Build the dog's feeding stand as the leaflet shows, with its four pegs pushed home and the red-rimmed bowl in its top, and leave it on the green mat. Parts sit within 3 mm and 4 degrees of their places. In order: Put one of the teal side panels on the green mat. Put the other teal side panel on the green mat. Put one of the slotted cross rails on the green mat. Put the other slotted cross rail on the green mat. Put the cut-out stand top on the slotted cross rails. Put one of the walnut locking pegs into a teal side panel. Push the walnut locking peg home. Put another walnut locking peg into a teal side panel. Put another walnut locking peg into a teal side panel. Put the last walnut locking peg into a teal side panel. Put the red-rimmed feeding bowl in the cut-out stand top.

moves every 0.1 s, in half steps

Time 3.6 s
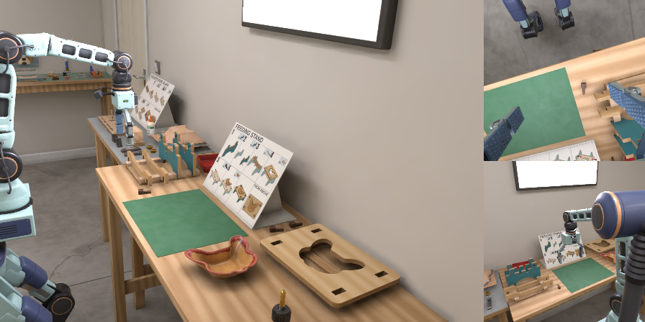C520 R401625637500600500454500589138e330541588

hold
R500496500
R500482500e500482500
R500466500e500464500
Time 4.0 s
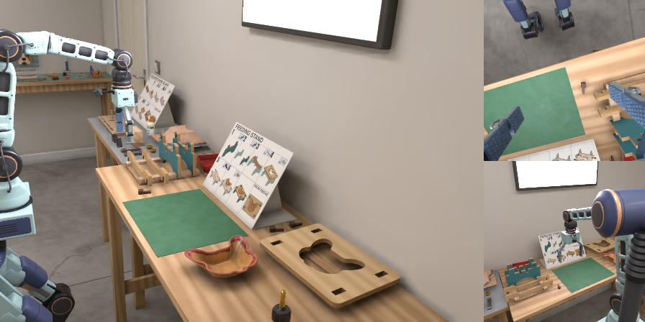C520 R402622637500600500454500589138e330540588

R500454500e500456500
R500446500e499458498
R500450500e499458498
R500460500e500458500
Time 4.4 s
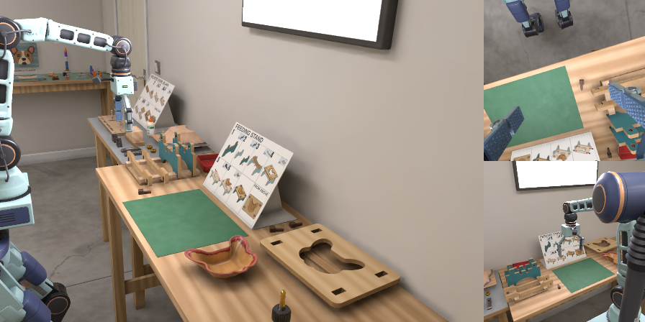C520 R401612637500600500454500589138e330531588

R500462500e501458502
R500460500e500458500
R500464500e500458500
R500476500e501464502
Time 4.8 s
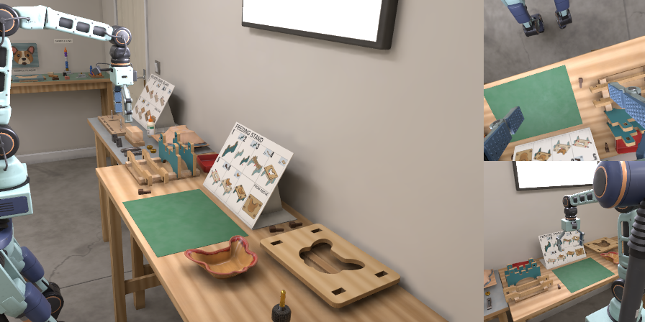C520 R401603637500600500454500589138e330522588

hold
hold
hold
hold
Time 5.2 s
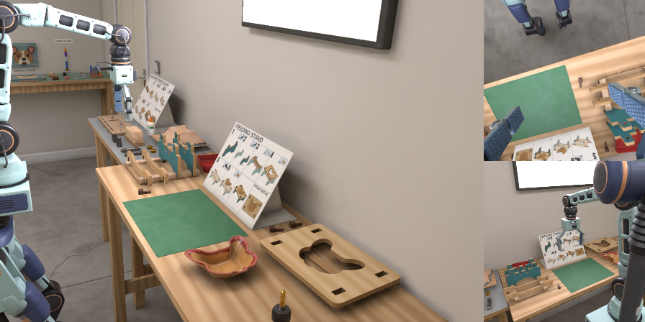C520 R401603637500600500454500589138e330519588

hold
B502500500
B511501500
B525502500
B540502500
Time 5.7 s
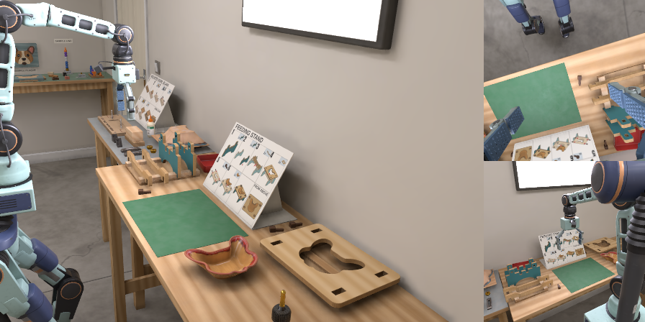C520 R405603639500600500454500589138e334519591

B551503500
B557504500
B560504500
B558503500
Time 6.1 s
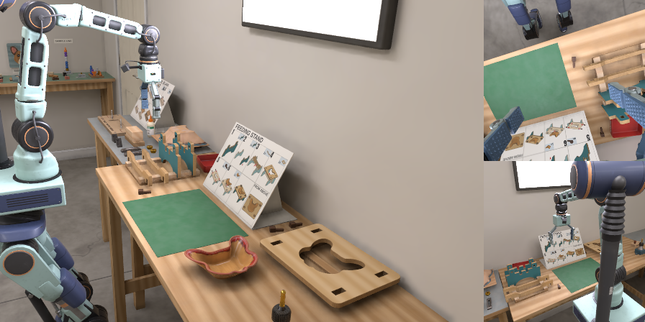C520 R423603650500600500454500589138e354519603

B552503500
B542503500
B529502500
B515501500
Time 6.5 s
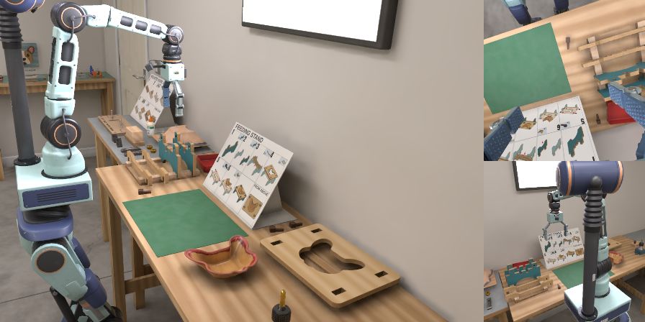C520 R442603662500600499454500589138e371519613

hold
hold
hold
hold
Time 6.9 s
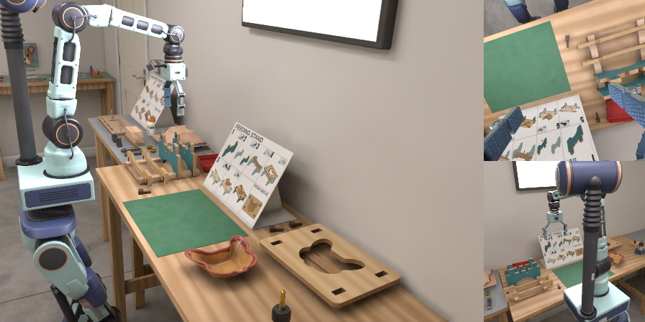C520 R443603662500600500454500589138e371519613

hold
hold
R501512526500516500460
R501528553500534500460
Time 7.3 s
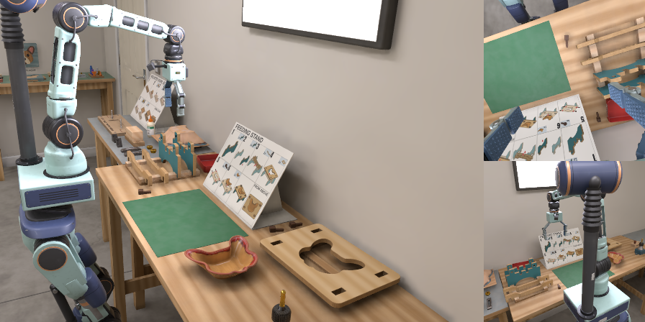C520 R443604663500600500458500591138e372519614

R501540578500548500460
R501542588500554500460
R501544590500558500460
R501544590502558499460
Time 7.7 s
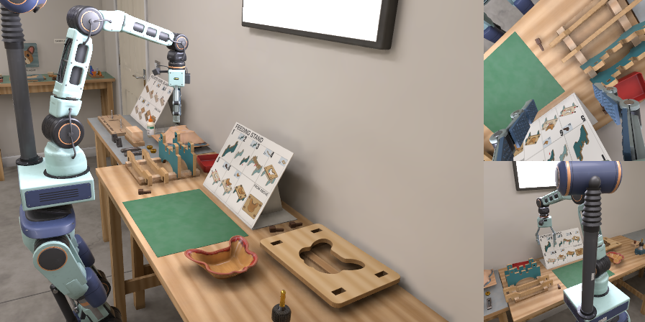C520 R443613681499600499495501600092e380523624

R501544590502558499460
R501544590502558499464
R502546589502558499500
R502544589502558499500
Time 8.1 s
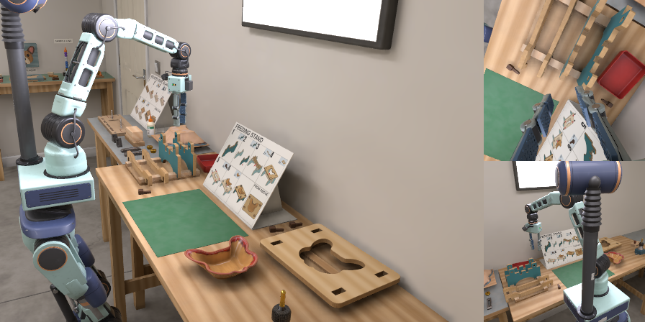C520 R443623701499600499538501593042e387529638

R502544589502558499500
R501544590502558499500
R501544588502556499500
R501540580502552499500
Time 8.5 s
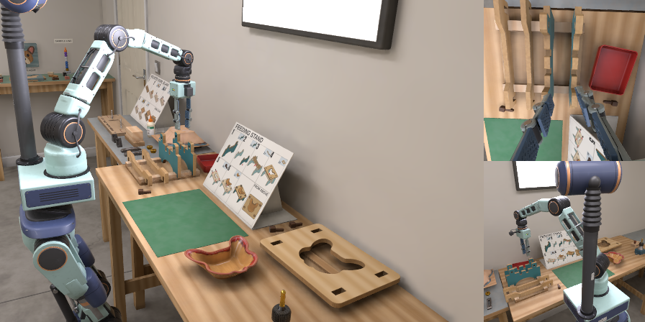C520 R443631718499600499569501572042e391539654

R502534568502544499500
R500524549502532499500
R501512526503518498500
hold
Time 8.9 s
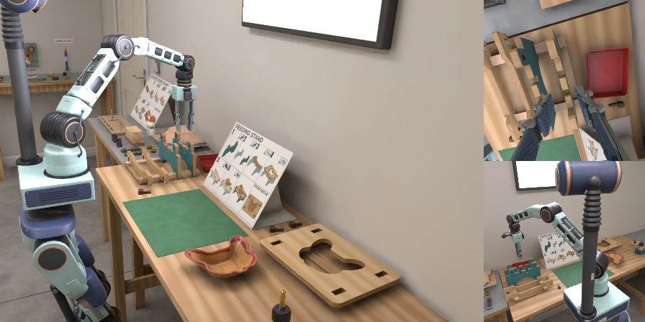C520 R443638731500600499587501549042e393547663

hold
hold
R497528500501500502500
R497556500
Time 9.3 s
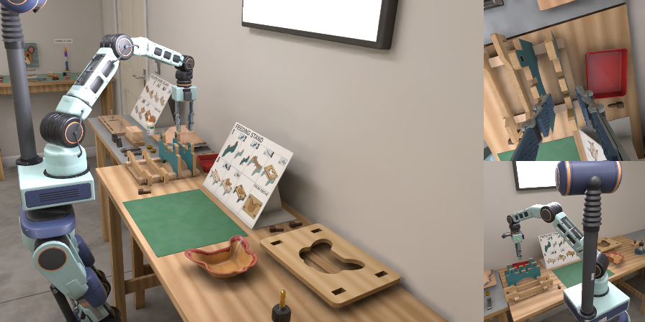C520 R443640731500600500588500548042e393547662

R497574500
R497580500
R498576501
R500572500
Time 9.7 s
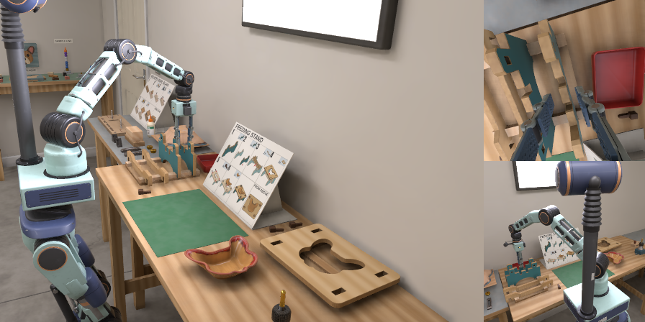C520 R442656731499600500588501548042e395552666

R500558500
R499548498
R500524500
R500510500
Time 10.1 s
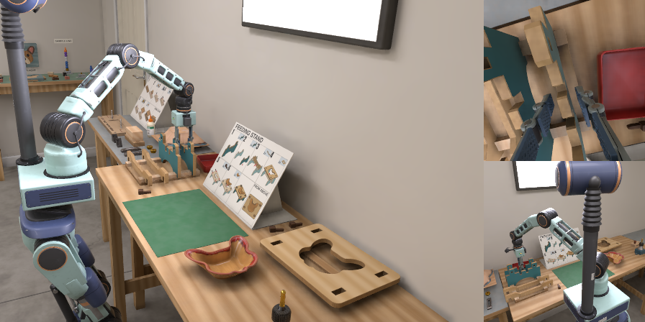C520 R442666731499600500588501548042e396555669

hold
hold
R502498499500500500460
R502498499500500500460
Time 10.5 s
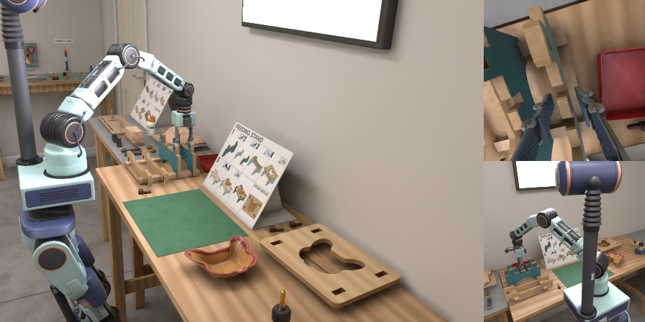C520 R442666731499600500588500548038e396555669

R500500500500500500460
hold
hold
R500500500
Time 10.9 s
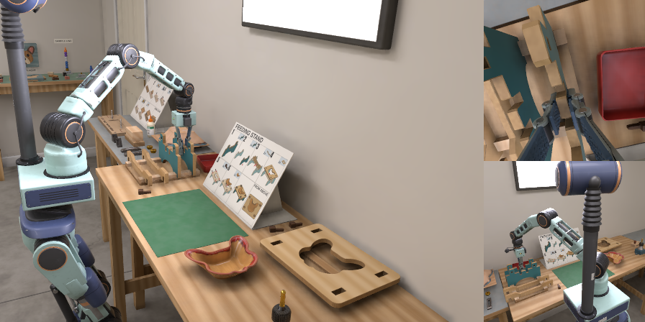C520 R442666731499600500588500548015e396555669

hold
hold
R500466500
R500430500
R500400500
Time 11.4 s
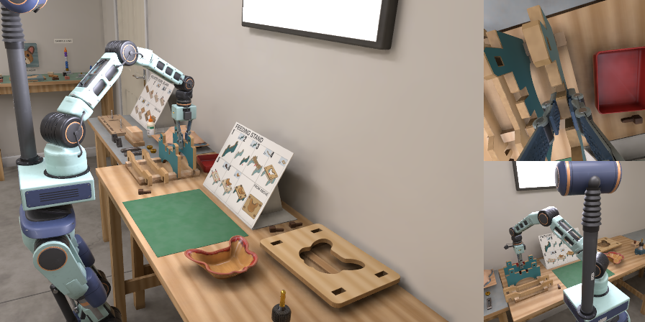C520 R442656731500600500588500548015e395552667

R500392497500498500500
R505392487500496500500
R512394472500492500500
R520410449498484501500
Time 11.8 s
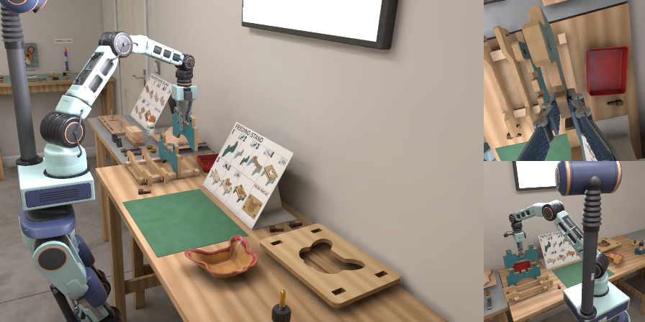C520 R444634727500600501585500553015e392544660

R529428430498478501500
R534454414500474500500
R536474403500472500500
R540488398500470500500
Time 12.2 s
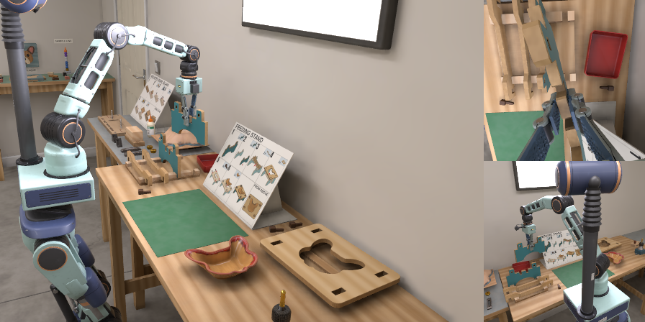C520 R452625707499600501573500569015e392535648

R540494398498468501500
R538498399497468500500
R537500397499470498500
R536500396499470498500
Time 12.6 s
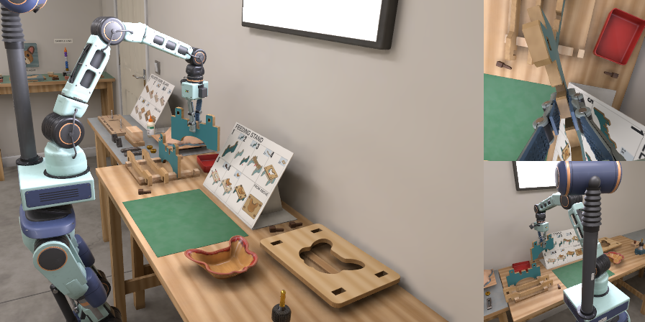C520 R460625685500600501555500584015e393530636

R535500394498468501500
R534504397498468501500
R532506396499468498500
R527508397499468498500
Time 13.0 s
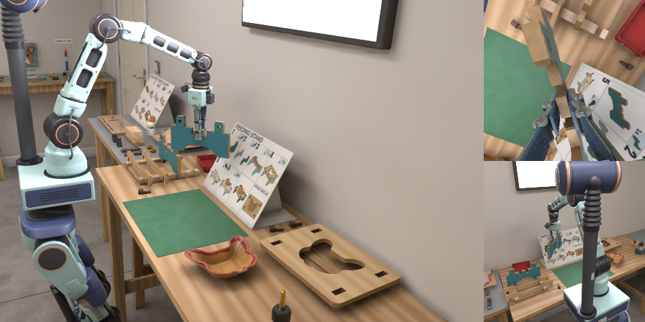C520 R467626666499600501536500593015e393528627

R525508394499470498500
R525512394498470501500
R523514395498468501500
R521518394499468498500
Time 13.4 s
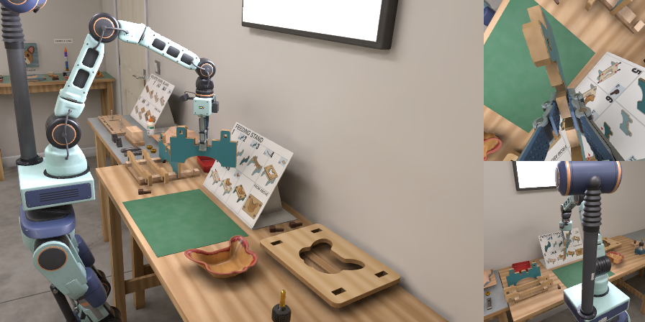C520 R473629640499600500509500600015e395527620

R517520392499468498500
R512522396500470500500
R509526395498470501500
R506530398497470500500
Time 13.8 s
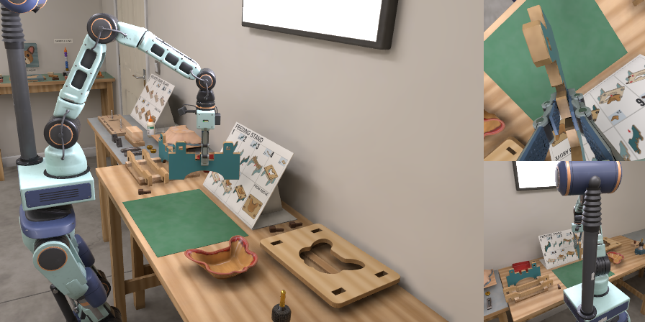C520 R476634620499600501490499599015e397527613

R502532396497470500500
R500536397499472498500
R496540397500472500500
R490542399500472500500
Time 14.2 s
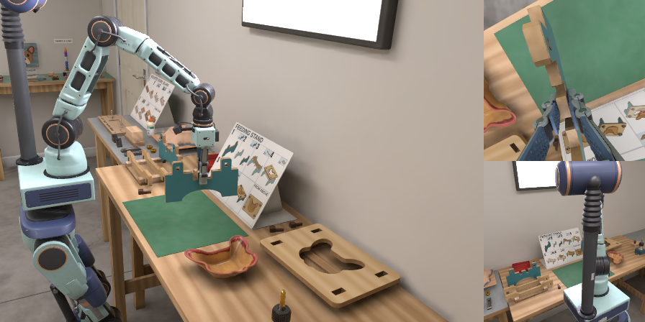C520 R476643595500600501465499594015e401528606

R485542407497474500500
R484538423497478500500
R488530442497484500500
R494514470500492500500
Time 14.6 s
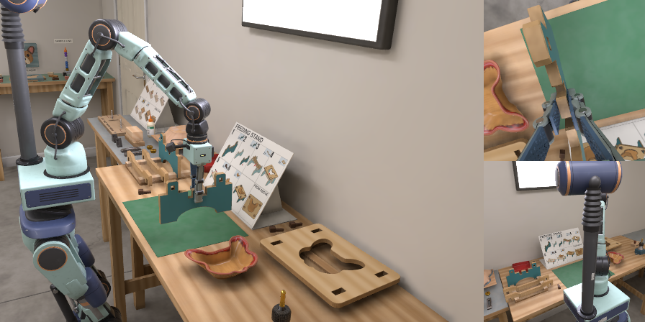C520 R473651581500600500453500588015e404530600

R499504491500496500500
R500498500
hold
hold
hold
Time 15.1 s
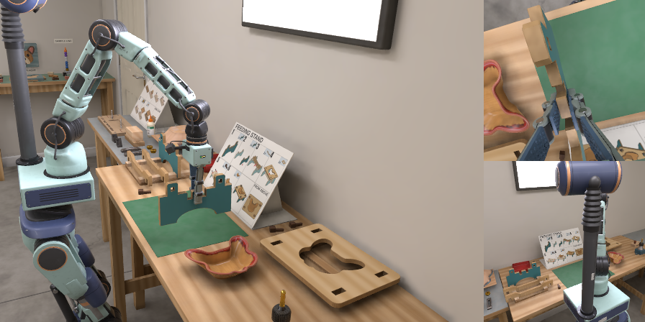C520 R473651580500600500451500587015e404530599

R503522500
R505546504
R504558502
R501552502
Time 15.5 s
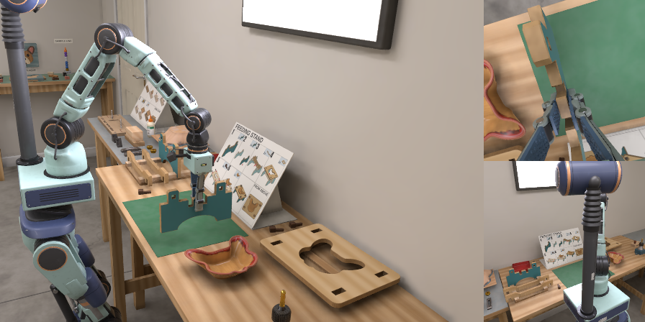C520 R474660580500600500451500587015e409533598

R498544501
R500534500
R500524500
R500514500
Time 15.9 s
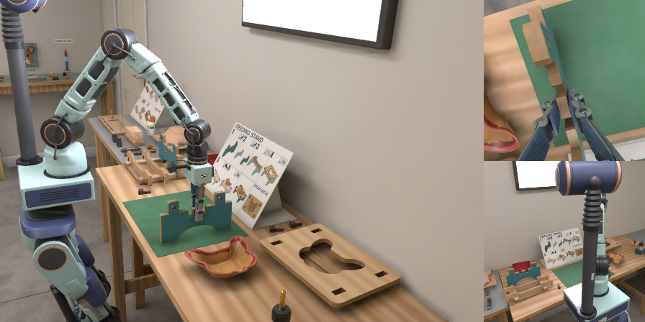C520 R474668580500600500451500587015e414536598

hold
R498500501
hold
hold
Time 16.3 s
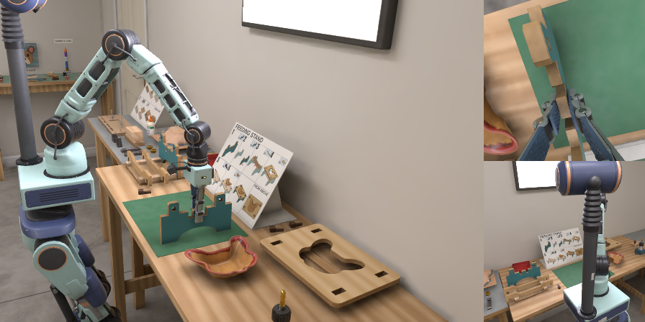C520 R474669580500600500451500587015e414537598

R500500500500500500525
hold
hold
hold
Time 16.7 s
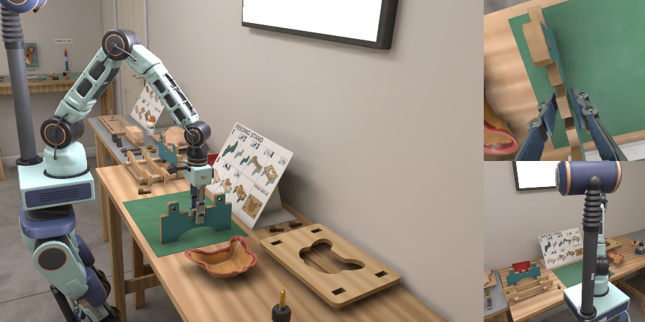C520 R474669580500600500451500587035e414537598

hold
hold
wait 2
R501464502
R500426507500502500500
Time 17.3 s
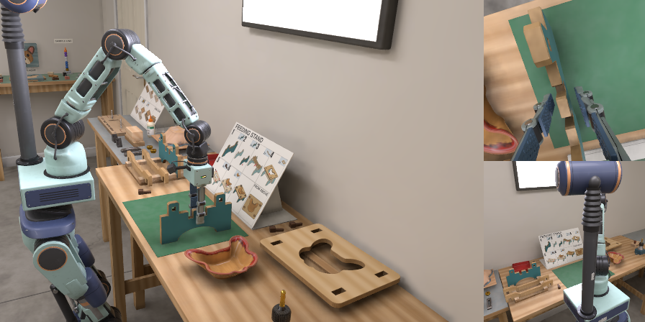C520 R474666580500600500451500587040e413536598

R501406522500506500500
R502408540500512500503
R504422568500520500500
R504444588500524503500
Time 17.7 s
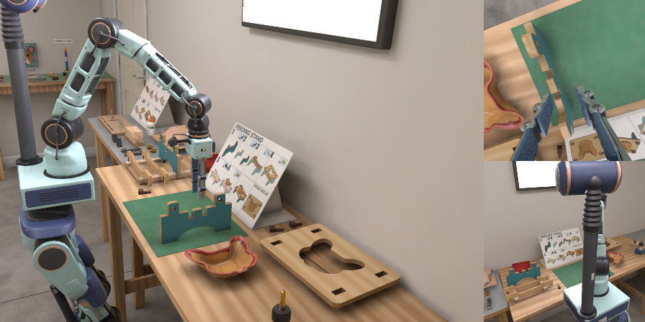C520 R474647589501600500459501591043e402529603

R504470603500528503500
R505486610500532500500
R500494610502532499500
R497496613503532500500
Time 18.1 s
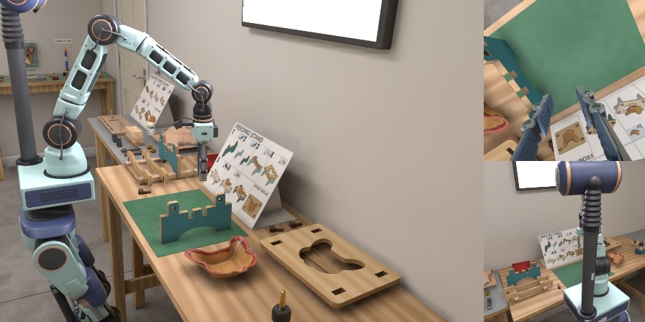C520 R475642609500600499478501598043e399527611

R496496611501532502500
R492498609500532500500
R486498608502532499500
R483496610502534499500
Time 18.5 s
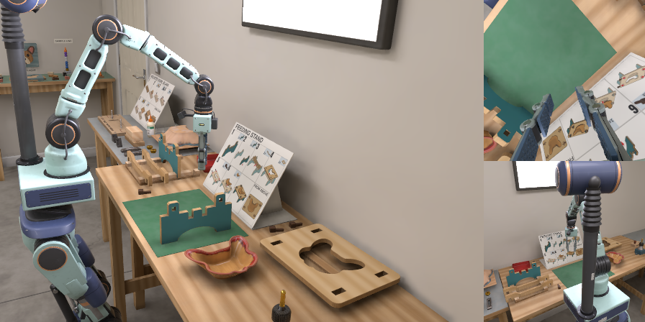C520 R472641636500600499505501600043e398528620

R479494611503534500500
R475496609501534502500
R469496605500534500500
R467496605502534499500
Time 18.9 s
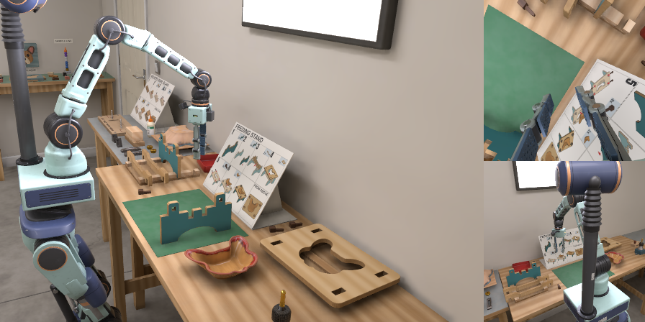C520 R467640659499600499530501595043e396529628

R461496604502534499500
R458494603503534500500
R453496600501532502500
R449496600500534500500
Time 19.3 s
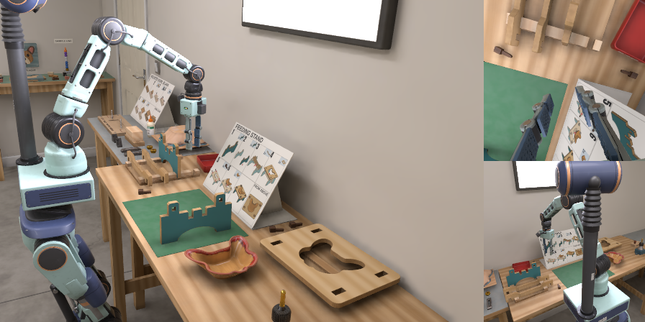C520 R459639679500600499550501587043e393531637

R445496598500534500500
R441496593502532499500
R437496591503532500500
R433496592501532502500
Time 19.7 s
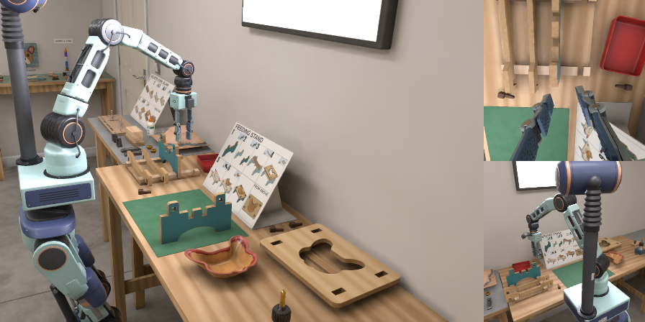C520 R445638702500600499572501570043e388533645

R431496589500532500500
R433496582500530500500
R442496566503524500500
R454498550503518500500
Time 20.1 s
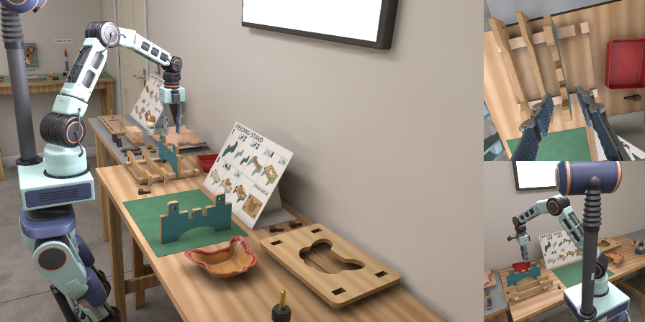C520 R432638718500600499584501554043e383535653

R477498526500510500500
R491500509500504500500
hold
hold
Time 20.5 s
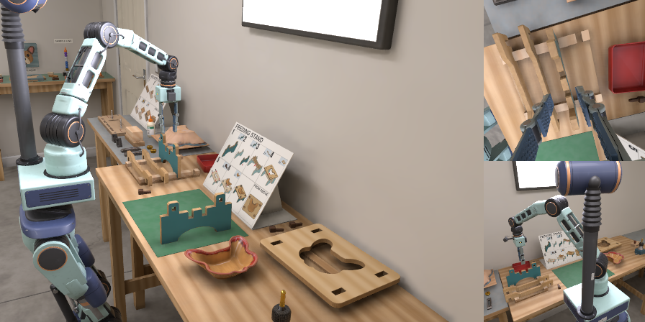C520 R427638722500600499588500548043e381536655

R502526499
R502556499
R500576500
R500578500
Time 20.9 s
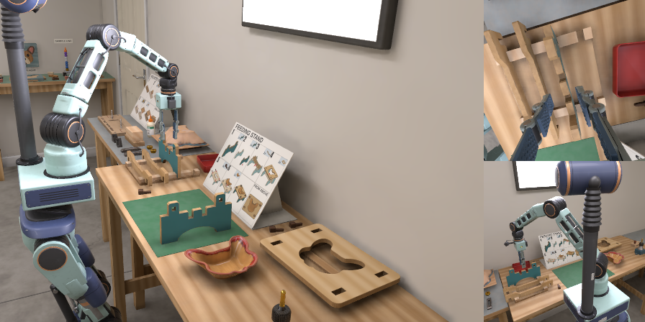C520 R427647723500600499587501548043e383539658

R499576498
R502568499
R502558499
R500548500
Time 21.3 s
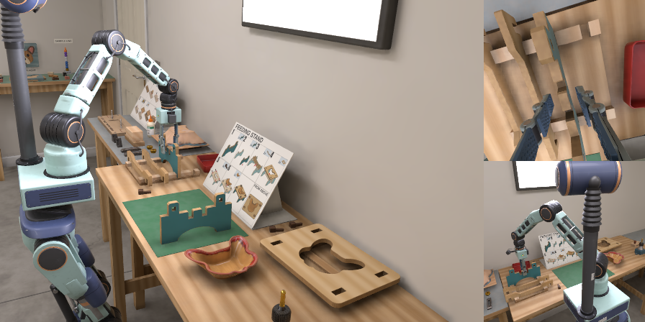C520 R427661722500600499587501549043e386544663

R498526501
hold
hold
hold
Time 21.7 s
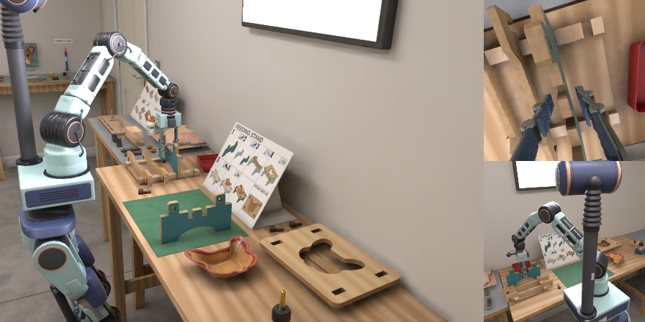C520 R427666722500600499587500549043e386545664

R500500500500500500460
R500500500500500500460
R500500500500500500460
R500500500500500500465
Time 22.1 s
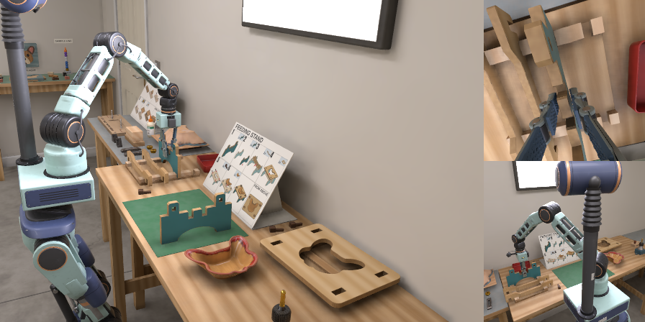C520 R427666722500600499587500549016e386545664

hold
hold
hold
hold
R500468500
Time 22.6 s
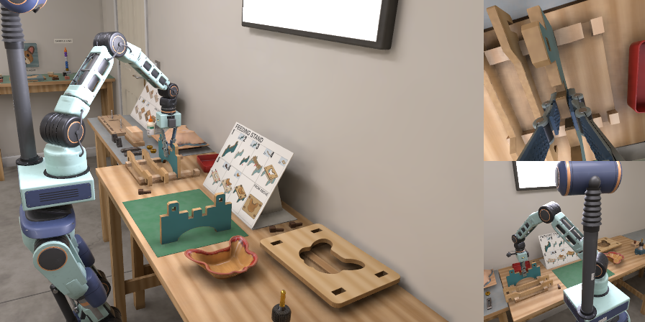C520 R427666722500600499587500549015e386545664

R500436497
R503412488500494500500
R505410472500484500500
R509424447500470500500
